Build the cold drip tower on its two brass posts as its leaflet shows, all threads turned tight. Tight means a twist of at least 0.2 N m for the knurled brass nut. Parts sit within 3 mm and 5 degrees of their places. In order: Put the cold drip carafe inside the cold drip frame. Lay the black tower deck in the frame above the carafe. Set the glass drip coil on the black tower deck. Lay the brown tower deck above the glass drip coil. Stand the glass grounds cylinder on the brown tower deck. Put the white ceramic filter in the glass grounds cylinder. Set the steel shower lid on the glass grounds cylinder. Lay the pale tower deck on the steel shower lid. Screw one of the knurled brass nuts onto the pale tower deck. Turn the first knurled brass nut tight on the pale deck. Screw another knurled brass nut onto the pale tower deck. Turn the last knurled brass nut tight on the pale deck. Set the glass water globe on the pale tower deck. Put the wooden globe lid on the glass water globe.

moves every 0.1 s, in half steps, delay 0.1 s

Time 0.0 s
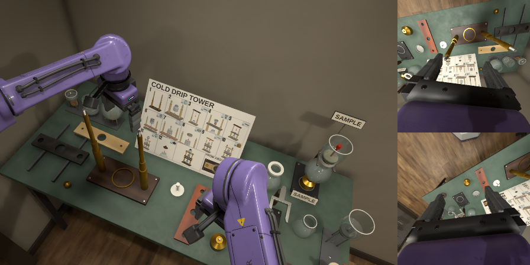C553 R527657302500600500423500564094e532615219 L464660378500600500423500564094e407607315

hold
R500494500 L500494500
R500480500e500482500 L500480500e500482500
R500462500e500464500 L500462500e500464500
R500446500e498448499 L500446500e500450500
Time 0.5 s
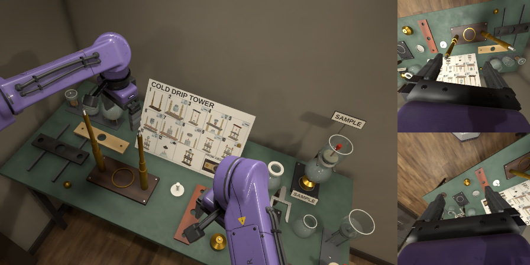C553 R527655302500600500424500564094e532615219 L464658378500600500423500564094e407607315

R499442497e497446501 L499442497e500448500
R498444499e497448501 L498444499e500450500
R500456500e503452499 L500456500e500450500
R500474500e505466499 L500474500e500462500
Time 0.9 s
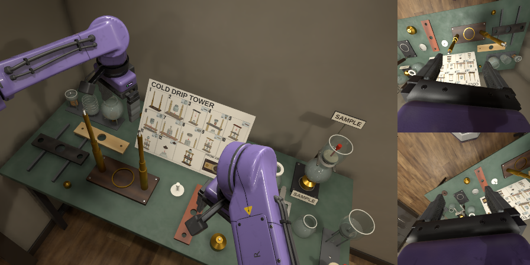C553 R527645301500600500423500564094e532605219 L464648377500600500423500564094e407598315

L500492500
L500500500
hold
hold
hold
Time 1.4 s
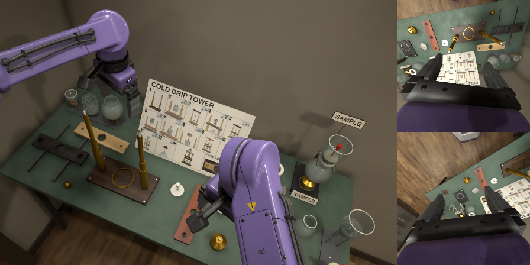C553 R527643301500600500423500564094e532601219 L464646378500600500423500564094e407593315

hold
R502500501
R507500504502502497500
R516502509506502494500
R526502515510504487500
R533502522514506485500
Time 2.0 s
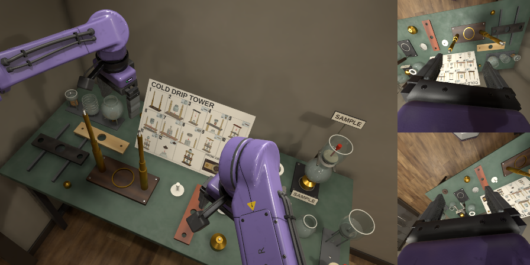C553 R528643302502600501424500565094e532601219 L464646378500600500423500564094e407593315

R544500528518508481500e499496495
R552496533523510476500e499496490
R560492540528510472500e498496487
R566486546532510470500e501498487
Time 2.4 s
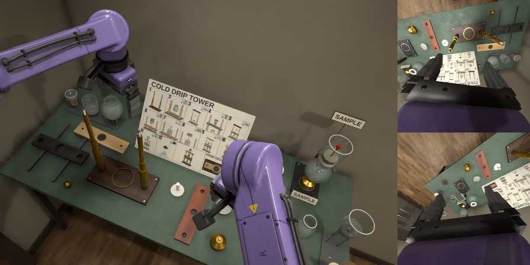C553 R536643307513599511427502568094e533601218 L464646378500600500423500564094e407593315

R572480551537510468500e501498487
R573470557543508467500e502498485
R571462560548506466500e504500481
R566450562552502466500e502500480
